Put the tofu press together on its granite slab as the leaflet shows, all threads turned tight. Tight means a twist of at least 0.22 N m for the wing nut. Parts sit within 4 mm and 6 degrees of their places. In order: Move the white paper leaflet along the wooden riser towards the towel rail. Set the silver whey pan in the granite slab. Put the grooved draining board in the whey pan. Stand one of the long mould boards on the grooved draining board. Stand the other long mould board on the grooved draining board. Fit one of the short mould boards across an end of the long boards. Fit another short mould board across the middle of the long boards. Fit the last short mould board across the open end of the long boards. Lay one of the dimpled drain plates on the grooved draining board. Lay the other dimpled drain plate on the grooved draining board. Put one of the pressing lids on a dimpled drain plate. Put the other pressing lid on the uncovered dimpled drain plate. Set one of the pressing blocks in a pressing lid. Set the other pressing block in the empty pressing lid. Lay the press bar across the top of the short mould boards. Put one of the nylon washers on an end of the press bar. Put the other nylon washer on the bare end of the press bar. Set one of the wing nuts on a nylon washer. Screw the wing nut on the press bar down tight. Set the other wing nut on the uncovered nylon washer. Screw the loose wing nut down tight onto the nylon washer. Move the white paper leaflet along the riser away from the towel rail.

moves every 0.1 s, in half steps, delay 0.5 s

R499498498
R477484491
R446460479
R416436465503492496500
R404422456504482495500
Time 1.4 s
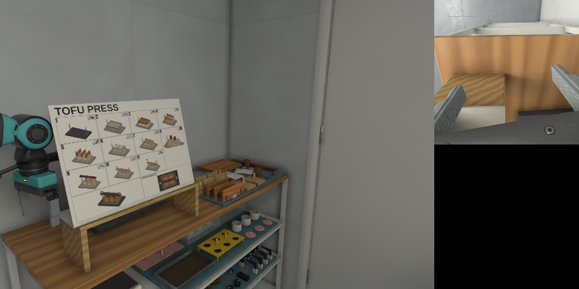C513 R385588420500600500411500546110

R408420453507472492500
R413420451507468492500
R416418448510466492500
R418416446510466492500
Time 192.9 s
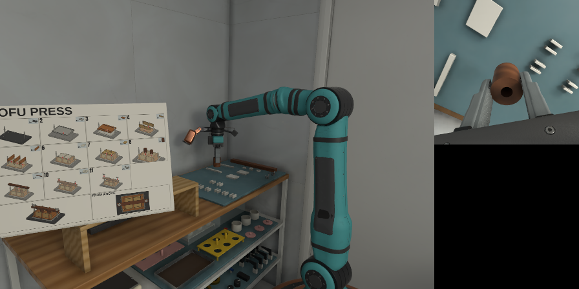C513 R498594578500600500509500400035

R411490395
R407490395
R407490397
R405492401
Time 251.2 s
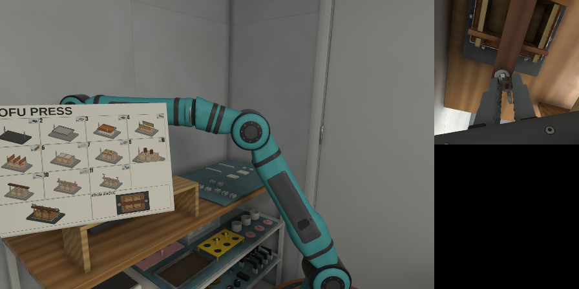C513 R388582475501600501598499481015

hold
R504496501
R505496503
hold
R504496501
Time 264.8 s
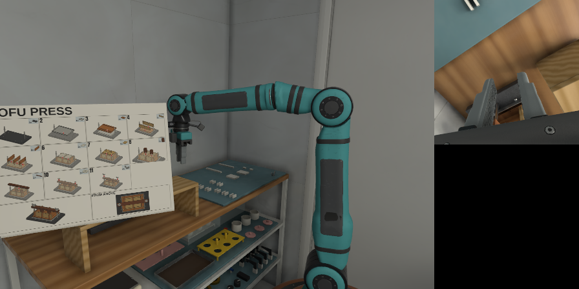C513 R470581532499600500551500414028

R618524572501504498500
R617524574
R617526573503504499500
R616524571
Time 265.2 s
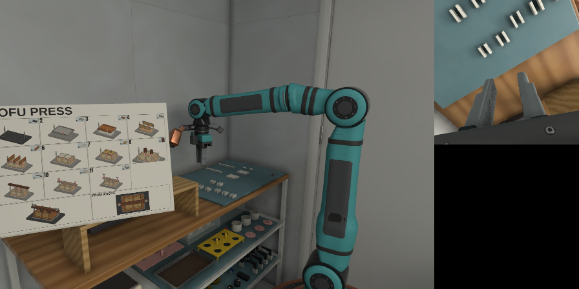C513 R489586544500600500550500413028

R618524572
R618524571501502498500
R618524571501504498500
R618524571
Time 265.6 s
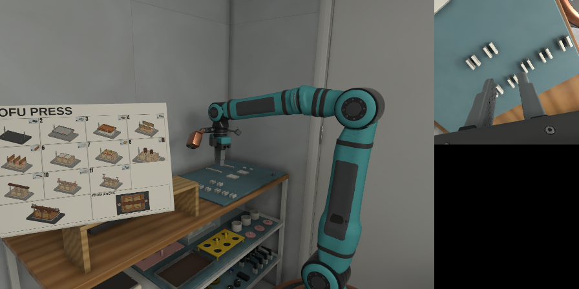C513 R509591557500600500548500412028

R618524572501504498500
R617524573
R617524575
R617524574501502498500
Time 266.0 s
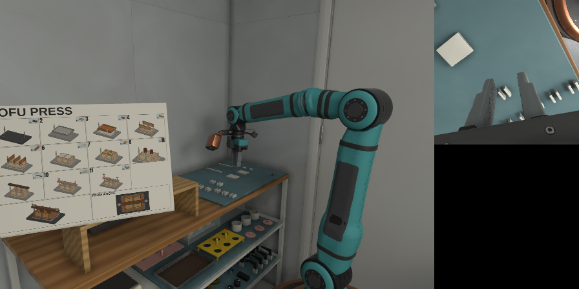C513 R529595569499600500547500412028

R617526574
R615528573
R609526569
R576518550
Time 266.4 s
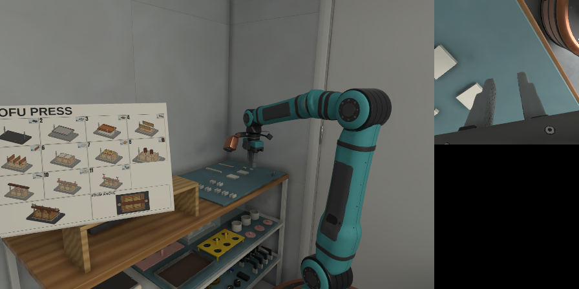C513 R546599579499600500546500411028

R540508527
R512500508
hold
hold
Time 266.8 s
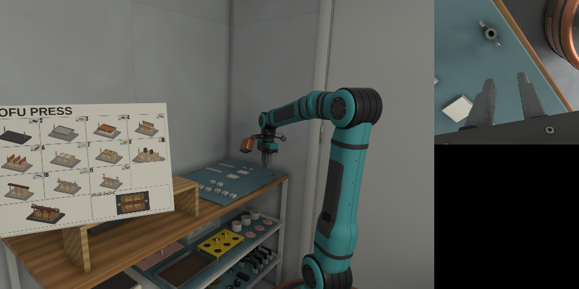C513 R568605593499600499545500411028

hold
hold
R497498496
R496498496
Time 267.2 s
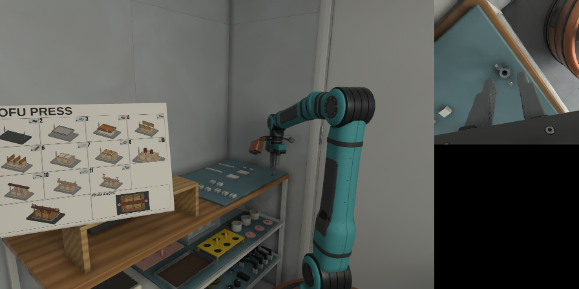C513 R576607598499600500545500411028

hold
hold
hold
R499518502
R498538504500498500500
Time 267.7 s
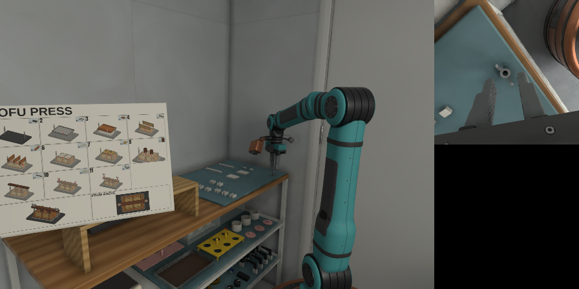C513 R575607598500600500545500411028

R498550504
R500544500
R501530498
R501518498
R501510498
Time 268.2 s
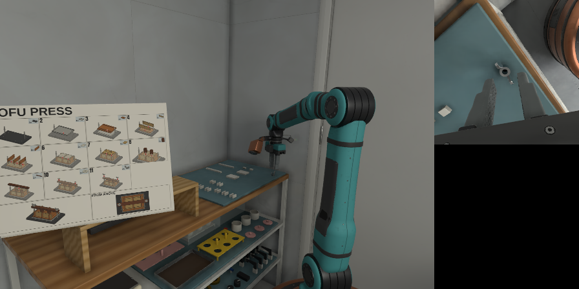C513 R575608598500600500545500411028

hold
hold
R499498497
R499498497502500501472
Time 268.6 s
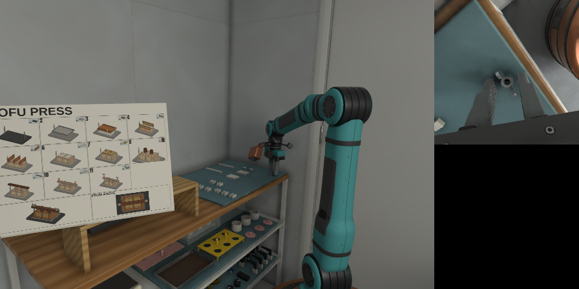C513 R575616599500600500546500411028

hold
hold
hold
hold
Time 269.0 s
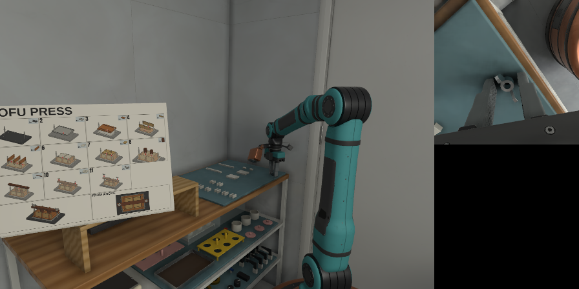C513 R575617599500600500546500411028

hold
R501484498
R494470495
R465452480501498498500
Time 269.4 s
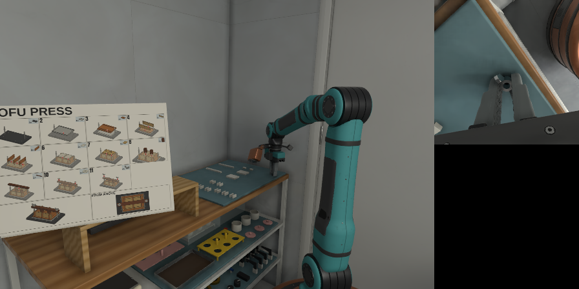C513 R575617599499600500546501411014

R430446462501496498500
R400448446500492500500
R387454439499490502500
R384458436499488502500
R385460436499486502500
R383462435499486502500
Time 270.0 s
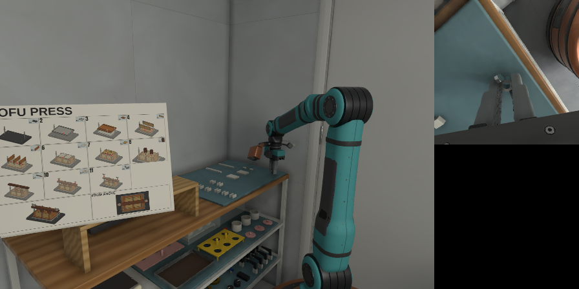C513 R572612597500600501546501411014

R382464436499486502500
R383464435499486502500
R384464436499486502500
R385464435499486502500
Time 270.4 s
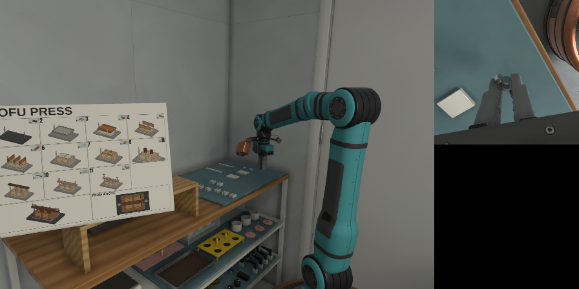C513 R553604588500600501551500414014

R384464436499486502500
R382464437499486502500
R383466436499486502500
R383464435499486502500
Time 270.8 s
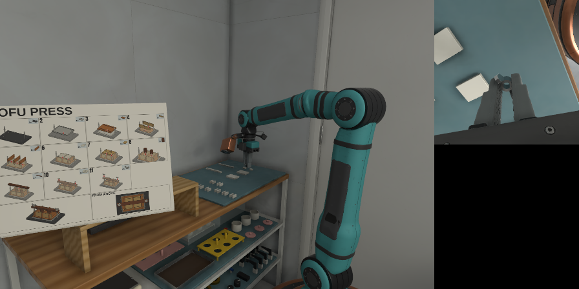C513 R534598577500600501558500418014

R384466435499486502500
R383464436499486501500
R383466438499488501500
R381466439500488500500
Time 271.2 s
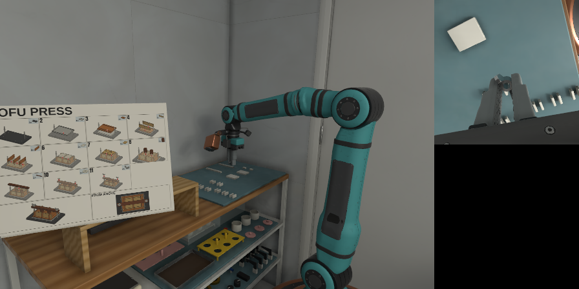C513 R514593566500600501564500423014

R381468438500486500500
R381468437499486501500
R380470439499486501500
R382470439499486501500
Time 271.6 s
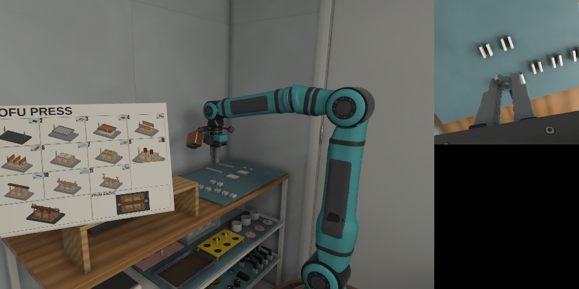C513 R494587556500600501570500429014

R381474441498486501500
R379476441498486501500
R379482443498488501500
R379488443500490500500
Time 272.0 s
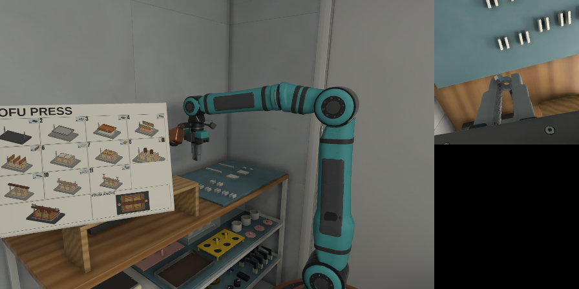C513 R474582546500600501575500434014

R380498444501492502500
R393518448
R409536456
R443534473498498501500
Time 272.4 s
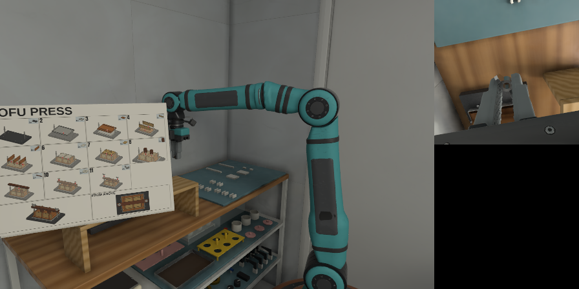C513 R454577536500600500580500441014

R472520487
hold
hold
hold
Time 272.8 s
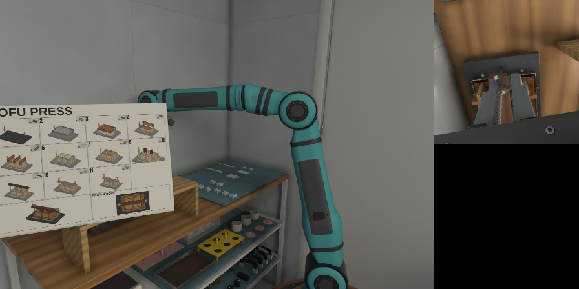C513 R433578526501600501583500444014

hold
R504498499
R506496501
hold
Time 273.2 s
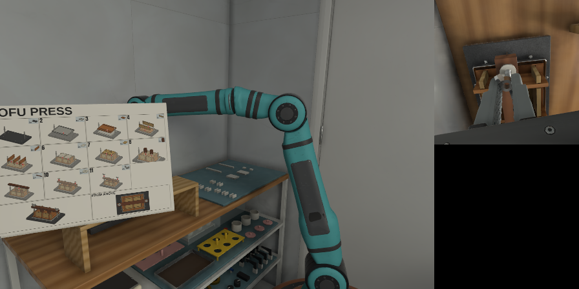C513 R428582524500600500583500445014

R506496501
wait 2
R503500501
R503504501502500499500
R503508501
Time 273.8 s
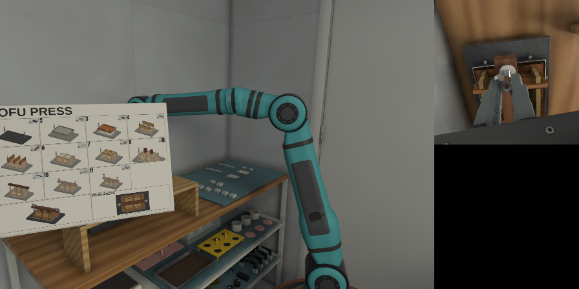C513 R428582524500600500583500445014

R503510501
R503512501
R503512501
R503512501
R503510501
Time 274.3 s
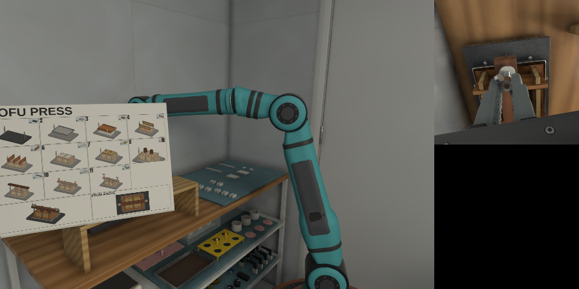C513 R428583524500600500583500445014

R503508501
R503506501
hold
R503500501
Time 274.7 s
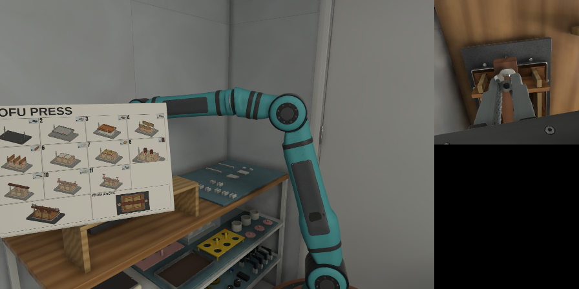C513 R428585524501600501583500445014

hold
hold
R503500501502500499530
hold
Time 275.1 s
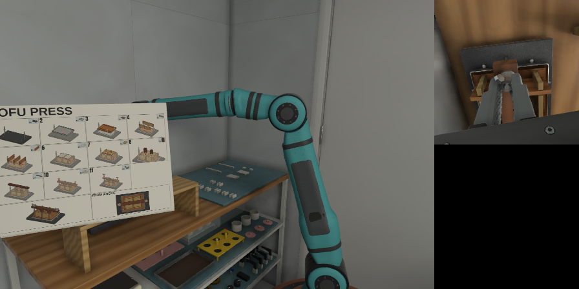C513 R428587524501600501583500445014

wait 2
R499490498498500501500
R492480498
R477478491498498504500
R459484482499492503500
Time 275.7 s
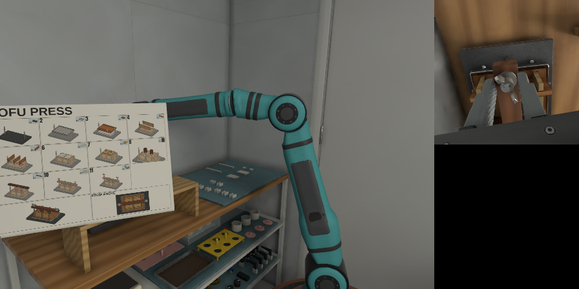C513 R428588524501600501583500445044

R450492483499486503500
R448496500500484500500
R463498527500482500500
R482498549500482500500
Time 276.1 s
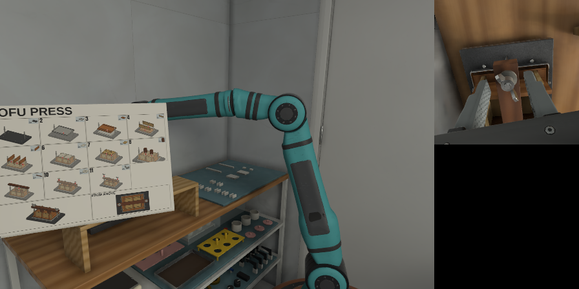C513 R427586524501600501583499445044

R507498560500482500500
R533496555501484502500
R548496535501484502500
R556494508501482502500
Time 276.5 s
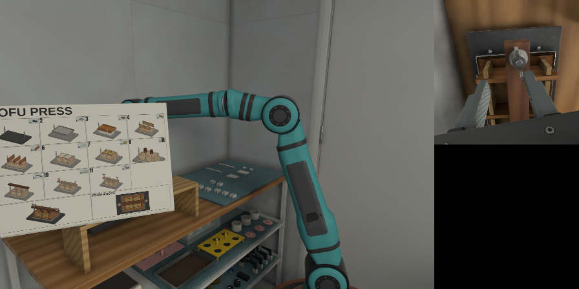C513 R419585522500600500587500451045

R547496474500482500500
R530498450500482500500
R506498434500482500500
R482498432499482498500
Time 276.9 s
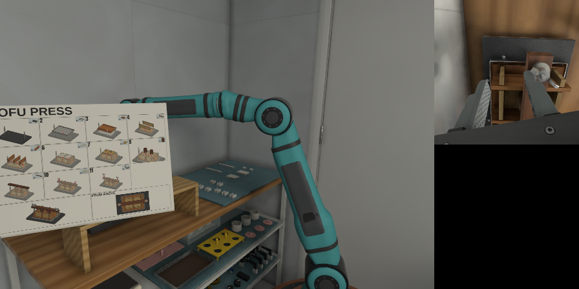C513 R420585531500600500592500460044

R463498446499484498500
R451498472500484500500
R454498505500484500500
R465498536500482500500
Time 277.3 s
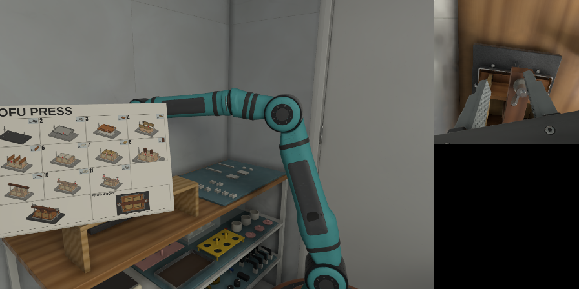C513 R427585528499600500595501470044

R484498556500482500500
R509498563500482502500
R531496552500484502500
R548496529500482502500
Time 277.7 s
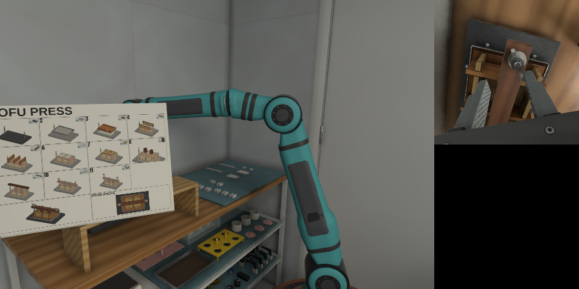C513 R421585520500600501598500480045

R552496496500482500500
R548498465500482500500
R532498441500482500500
R509496430500482500500
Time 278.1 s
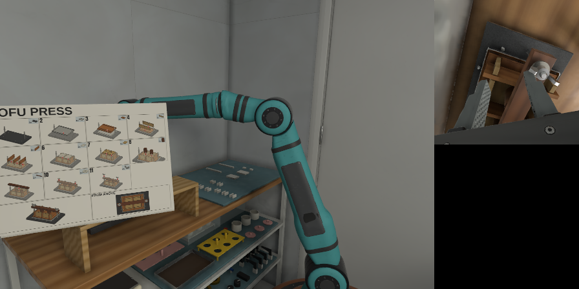C513 R417586527500600500599500489044

R485498436500482498500
R464498452500484498500
R455500485500484500500
R454498516500484500500
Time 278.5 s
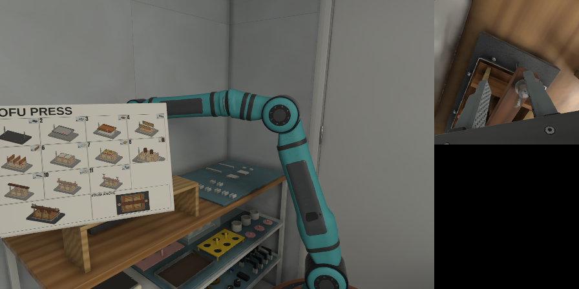C513 R425586528500600500600500499044

R465498542500482500500
R483498558500482500500
R508496558500482502500
R533496547500484502500
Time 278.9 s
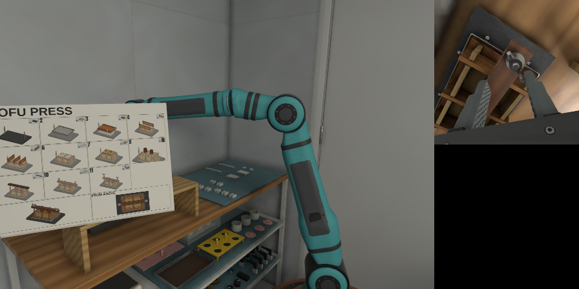C513 R423586518500600501599500511045

R549496519500484502500
R557496488500484500500
R551498460501482498500
R536496438501482498500
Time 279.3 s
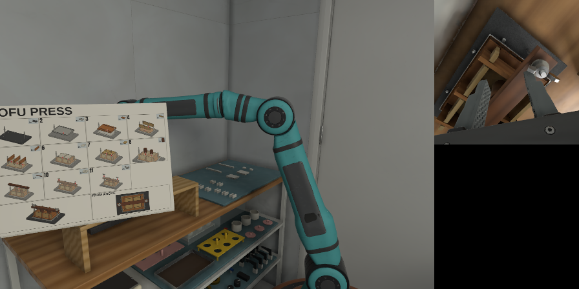C513 R417586524501600501598499521044

R512498432500482500500
R486498439500482500500
R465500464500482500500
R451500492500482500500
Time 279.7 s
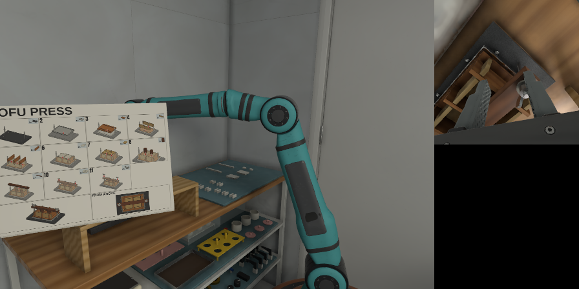C513 R424586527500600500595500531044

R452498522500484500500
R464496547500484500500
R486498558500484500500
R512498557499482502500
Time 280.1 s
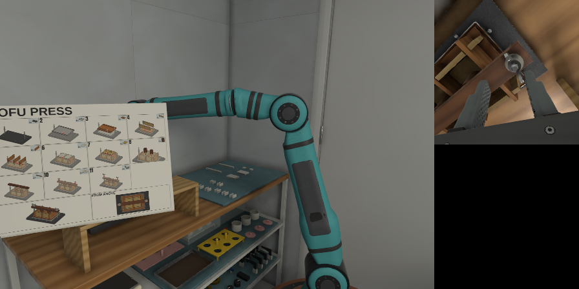C513 R426586517500600501591500541045

R536498537499482502500
R556496512500482500500
R561496480502482501500
R557496454503482500500
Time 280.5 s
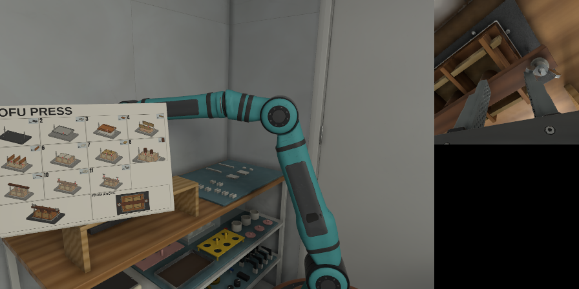C513 R418586520501600500587499549044

R539496461500486500500
R519498495
R504504527498498499488
R498510530500500500500
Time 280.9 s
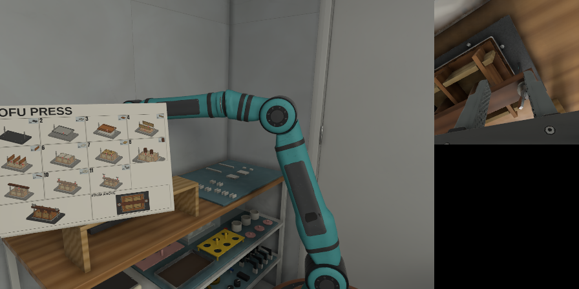C513 R423586525500600500581500558044

R500508513
R502504501
hold
hold
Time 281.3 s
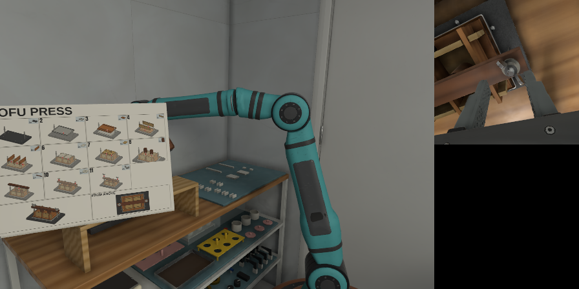C513 R429586521500600500576500564042

R503498500500500500468
hold
hold
hold
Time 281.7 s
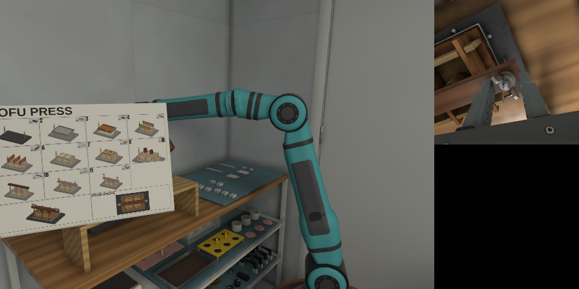C513 R428588524500600500577500564032

hold
hold
R504496501500542500500
R504496501500584500500
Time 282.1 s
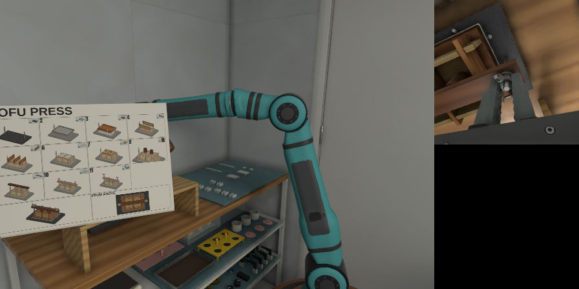C513 R428588524500600500576500564014

R504496501500620500500
R504496500500628500500
R504496501500630500500
R504496501500630500500
R504496500500630502500
R504496501500624502500
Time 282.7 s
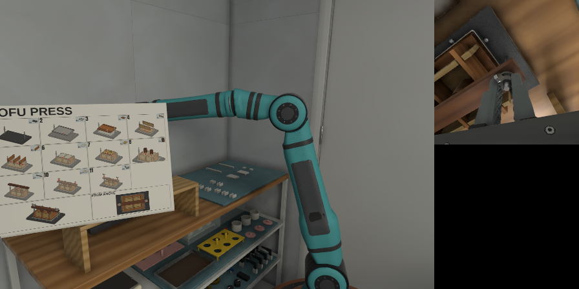C513 R428588524500600500595500532014

R504496500501602502500
R503496500500576500500
R504496502500544500500
hold
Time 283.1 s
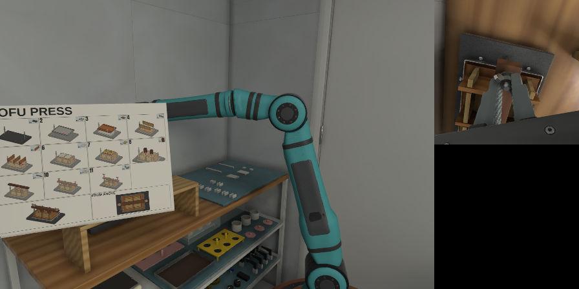C513 R428588524500600500591500458014

hold
hold
R503496500500500500500
hold
